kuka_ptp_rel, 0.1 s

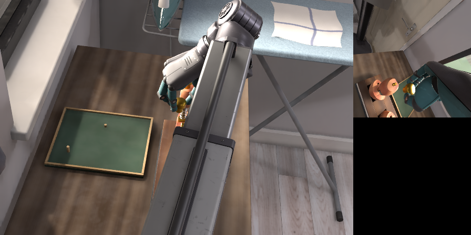R joints 5 100 191 34 -110 -119, 677 38 295, 18 3 -98, -49 87 -6, 22, tips 15 28 121, 25 64 123, 6 65 123, -8 29 65, -16 31 56. Torso joints 710. Base. Camera -167 -30 1053, 72 6 -69, 17 -98 9

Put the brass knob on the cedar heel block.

PTP_REL {A1 0.22, A2 -0.03, A3 -4.5, A4 -0.03, A5 -0.09, A6 -0.21}
GRIP(7.0)
